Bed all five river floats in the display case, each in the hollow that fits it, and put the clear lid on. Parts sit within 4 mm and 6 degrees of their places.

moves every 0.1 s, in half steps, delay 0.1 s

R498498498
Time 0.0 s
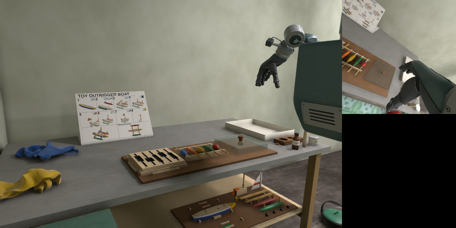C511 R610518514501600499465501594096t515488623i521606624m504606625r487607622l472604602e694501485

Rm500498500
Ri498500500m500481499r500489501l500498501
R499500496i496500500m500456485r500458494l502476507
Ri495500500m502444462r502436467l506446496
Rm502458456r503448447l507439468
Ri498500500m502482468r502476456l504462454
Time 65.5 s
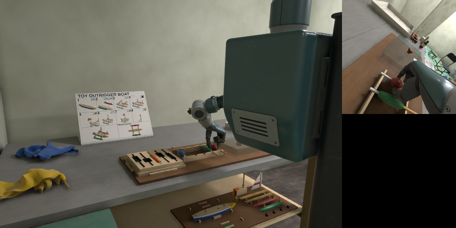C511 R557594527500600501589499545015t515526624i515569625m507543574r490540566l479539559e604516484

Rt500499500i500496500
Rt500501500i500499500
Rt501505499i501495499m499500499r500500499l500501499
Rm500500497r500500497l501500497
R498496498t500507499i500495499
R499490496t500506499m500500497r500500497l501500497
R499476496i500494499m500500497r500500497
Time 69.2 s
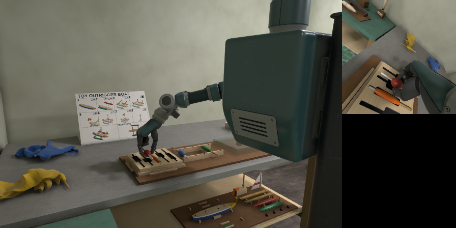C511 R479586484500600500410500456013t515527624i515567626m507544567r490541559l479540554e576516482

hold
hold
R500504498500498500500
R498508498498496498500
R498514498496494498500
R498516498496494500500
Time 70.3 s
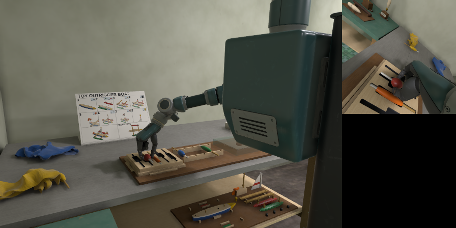C511 R479591484502600497412500452013t515527624i515567626m507544567r490541559l479540554e573520481

R500500498
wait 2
Rt500504499i501495499
Rt500501500i500498500
Rt500499500i500501500
Rt500499500i500501500
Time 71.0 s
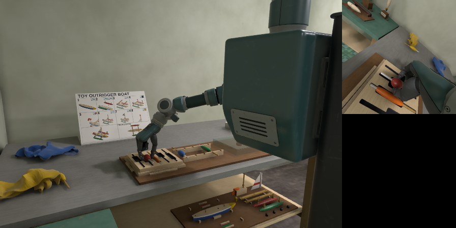C511 R479591484502600497412500452014t515526624i515567626m507544567r490541559l479540554e573520481

Rt500498500i500502500
Rt500498500i500503500
Rt500497500
Rt500498500m500500503r500500502l500500502
Rm500500505r500498503l500499504
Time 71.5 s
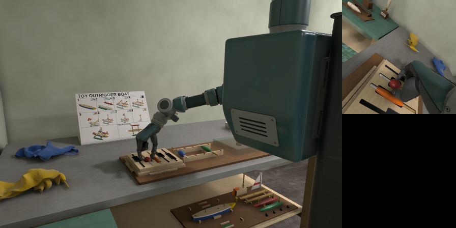C511 R479591484502600497412500452019t515523624i515571626m507544567r490541559l479540554e573520481

Rm500500506r500498503
Rm500500502r500499503l501499503
R500494498m500500502
R500488498m500500502r500500502
R502476498r500500502l500500501
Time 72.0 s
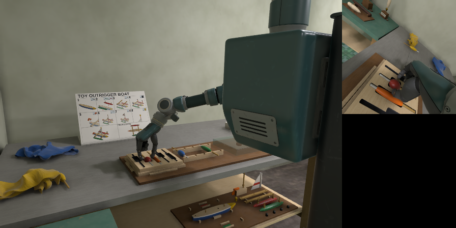C511 R479590485502600497412500452020t514523624i515571626m507543572r490539564l479539559e573520481

R504466499
R513468506r500501501
R528478516e521486509
R549492528502502500500e541486511
R562496536
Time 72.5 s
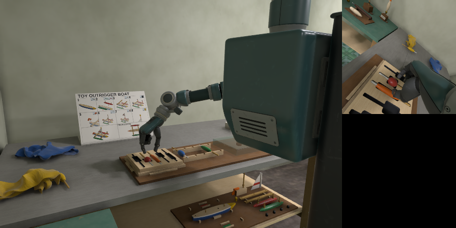C511 R483584487501600497412500452020t514523624i515571626m507543574r490540566l479539559e577516483

R573500543502502500500
R579500546502502498500
R581500546502502498500
R579502546502504500500e560498501
R571506541e553498498
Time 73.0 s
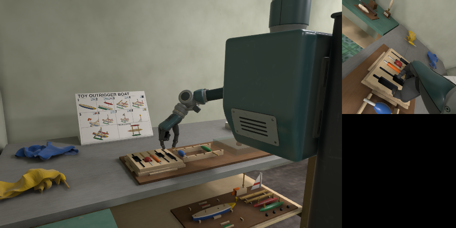C511 R504584500501600499411501455020t514523624i515571626m507543574r490540566l479539559e594516485

R558508533502502500500
R540510521
R523508511
R510504503
R504502500
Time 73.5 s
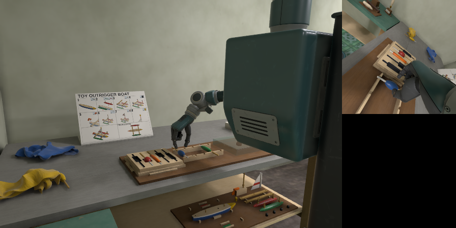C511 R515586507501600500410501456020t514523624i515571626m507543574r490540566l479539559e604516484

R500500498
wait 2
R500504496
R500510496
R500518498
R500522498
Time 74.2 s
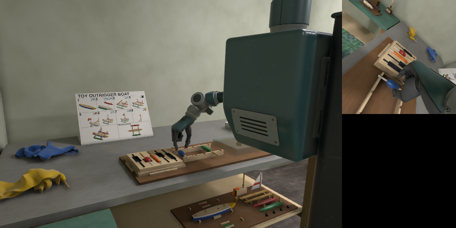C511 R516587507501600500410501456020t514523624i515571626m507543574r490540566l479539559e604517484

R500522498
R500520496
R500516496
R498512498
R498506498
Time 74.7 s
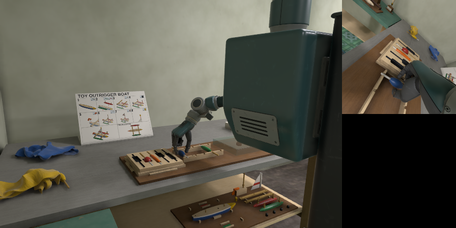C511 R516593507501600500410501456020t514523624i515571626m507543574r490540566l479539559e603520483

hold
hold
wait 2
Rt501505500i500493500
hold
Rt500505500i500493500
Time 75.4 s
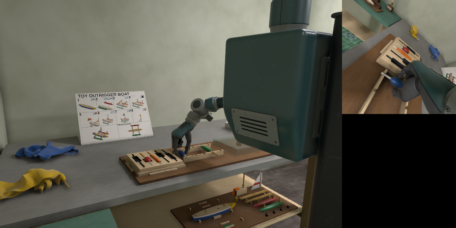C511 R516594507501600500410501456016t515525624i515568626m507543574r490540566l479539559e603521483

Rt500505500i500497499
R500500498t500504500i500498499
Rt500500499i500496499
Rt500503499i501491499m499500499r500500499l500500499
Rt500504499i501490498m500500497r500500497l500500497
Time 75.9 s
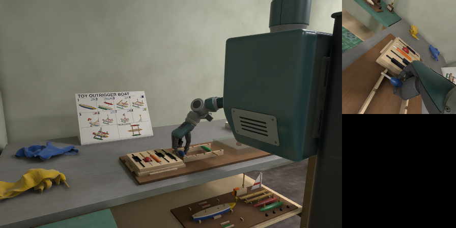C511 R516594507501600500410501456011t515529624i515566626m507543574r490540566l479539559e603521483

R500496498t500505499l501500497
R500490498m500500497r500500497
R502478498m500500497r500500497l501501498
R502460498500502500500m500500497e503474506
R496450498500510500500i501493498m500500497r500501498l500501498e509468505
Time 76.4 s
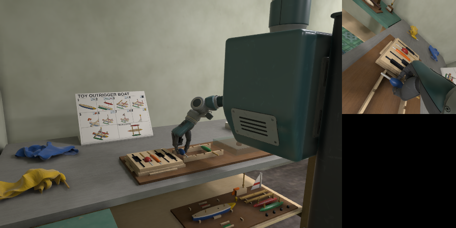C511 R516591507501600500410501456011t515528624i515564626m507544570r490540561l479540556e604520484

R493452495500520500500
R489468495500538498500
R483484494500558498500i501494499m500500498r499501499l500500499
R481492492500566498500e510454503
R481496492502562500500e493444505
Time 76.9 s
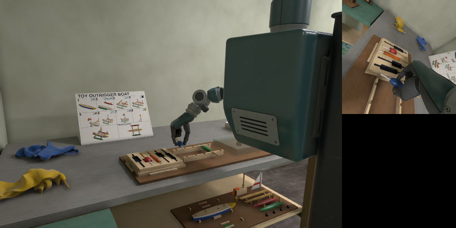C511 R513583506502600500401502488011t515527624i515564626m507544567r490541560l479540554e608512484

R483496492502558500500
R483498490500558500500
R483500490500558500500
R483498494500560500500
R483500494500564500500
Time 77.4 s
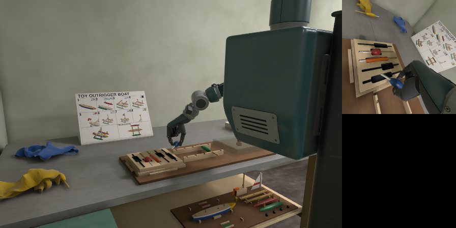C511 R509583505503600499409503541011t515527624i515564626m507544566r490541559l478540554e605500485

R479498493502578500500
R473498491502588500500e445540501
R471498490502594502500e426536499
R473500489502594500500e410526495
R473498489502594500500e403524488
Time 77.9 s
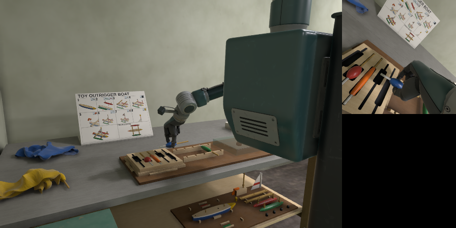C511 R503583503501600499462502592011t515527624i515564626m507544566r490541559l478540554e593507486

R475500489500594498500e398524481
R475500489500596498500e397522473
R475502489500594498500t502507498
R475502489500594500500
R477506487500590500500
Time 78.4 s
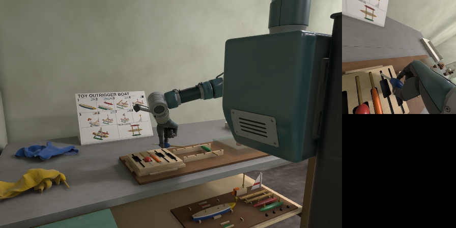C511 R496583502501600499545500589011t515528624i515564626m507544566r490541559l478540554e567513480

R479510489500580498500
R483514490500566498500t500506499e426518450
R489514493502544498500
R495508495502526500500
R498506498
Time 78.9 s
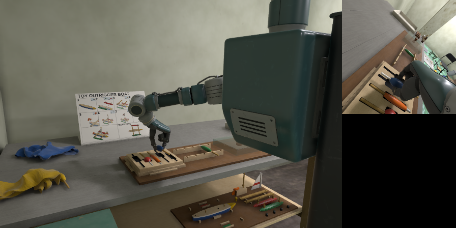C511 R491586500501600500588499548011t516528624i515564626m507544566r490541559l478540554e547520468

hold
hold
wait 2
R500504498502500500500
R502508498
R502512498504498500500
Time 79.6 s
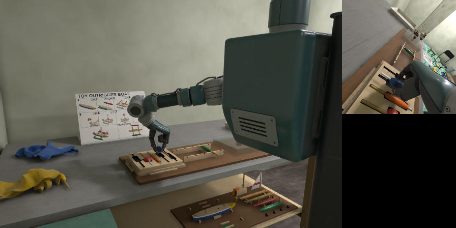C511 R491587500500600500589499546011t516528624i515564626m507544566r490541559l478540554e546521467

R502512498504498502500
R502512498
R502510498
hold
R500502496
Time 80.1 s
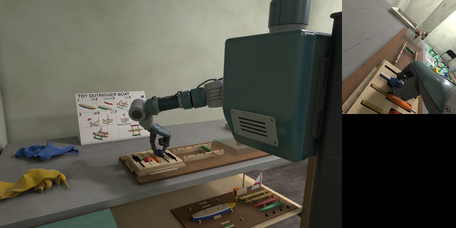C511 R492590500499600502588500547011t516528624i515564626m507544566r490541559l478540554e547523467

hold
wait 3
R500498496502500500500
hold
R503498494502500500500
hold
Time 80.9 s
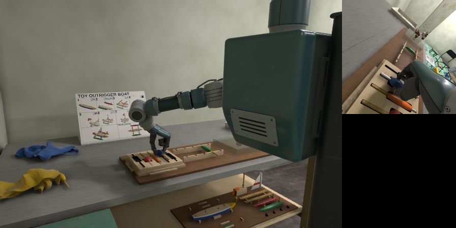C511 R492590500499600503588499547011t516528624i515564626m507544566r490541559l478540554e547523467

hold
hold
Rt499505499i500495499
Rt500502500i500498500
Rt500499500i500501500
Rt501499500i500501500
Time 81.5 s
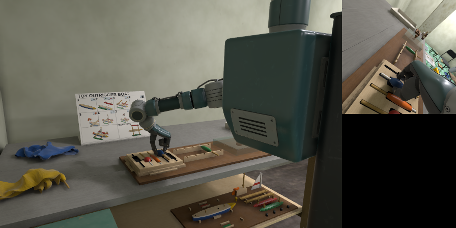C511 R492590500499600503588499547011t515527624i515564626m507544566r490541559l478540554e547523468

Rt500498500i500502500
Rt500497500i500502500
Rt500497500i500503500
Rt500499500i500504499m500500502r500500502l500500502
Rt500501500i500502499r500498503l501498503
